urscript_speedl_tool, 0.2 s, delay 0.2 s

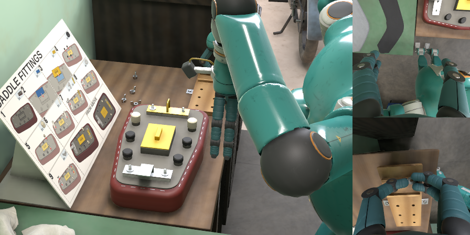R 144 892 1565, 0 100 1, 98 0 -19, 5, tips 0 -14 129, 12 8 131, -12 9 131. L 99 622 895, 0 100 0, 18 0 98, 126, tips 0 75 145, 12 -74 147, -12 -74 147. Base. Camera 912, 1 56 83, 100 -1 0

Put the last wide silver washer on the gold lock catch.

speedl(in_tool([-0.132, -0.024, -0.125, -0.01, 0.00, -0.29]), a=5) # right
rq_move(255) # right
set_thumb([0.000, 0.000, 0.000]) # right
set_index([0.000, 0.000, 0.000]) # right
set_middle([0.000, 0.000, 0.000]) # right
speedl(in_tool([0.000, 0.000, 0.000, 0.00, 0.00, 0.00]), a=5) # left
rq_move(0) # left
set_thumb([0.000, 0.000, 0.000]) # left
set_index([0.000, 0.000, 0.000]) # left
set_middle([0.000, 0.000, 0.000]) # left
set_base([0.000, 0.000, 0.00])
